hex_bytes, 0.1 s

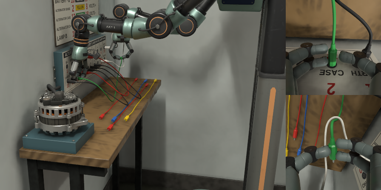R -106 347 1714, -2 100 5, -98 -1 -18, 6, tips 0 -12 130, 12 11 131, -12 11 131. L -265 371 1388, -14 99 3, -23 0 -97, 16, tips 0 17 128, 12 -16 130, -12 -16 130. Base. Camera 501, 0 30 95, 100 -1 0

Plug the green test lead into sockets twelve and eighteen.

7FB7DD7FE81881C8CCFFF800800800800800800800800800800800800800800800DEB800800800800800800800800800800800800
